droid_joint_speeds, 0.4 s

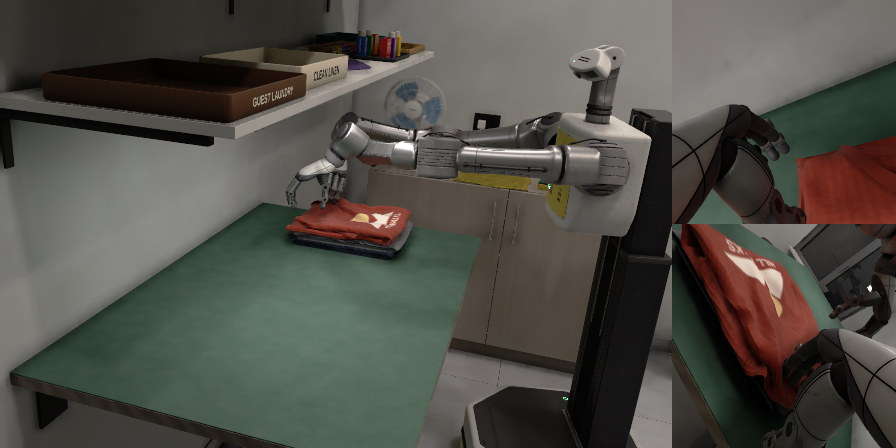R joints 61 43 -32 53 100 -85 -91, 775 -309 71, 25 13 -96, -16 98 9, 65, tips 12 10 134, 25 92 136, 6 91 135, -12 92 131. L joints 89 21 -85 66 57 -68 83, 821 -36 128, 1 -3 -100, -99 -16 0, 65, tips 12 -10 134, 25 -91 135, 7 -92 135, -11 -92 132. Torso joints 659. Base. Camera 618 1802 720, 6 -94 -33, -99 -9 6

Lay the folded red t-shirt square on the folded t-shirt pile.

[-0.01, 0.13, -0.01, 0.17, 0.09, -0.02, 0.10, 0.37, 0.000, 0.000, 0.000, 0.000, 0.000, 0.000, 0.000, 0.000, 0.000, 0.000, 0.000, 0.000, -0.02, 0.36, -0.06, 0.73, -0.29, -0.10, 0.26, 0.37, 0.000, 0.000, 0.000, 0.000, 0.000, 0.000, 0.000, 0.000, 0.000, 0.000, 0.000, 0.000, 0.001, 0.000, 0.000, 0.000]
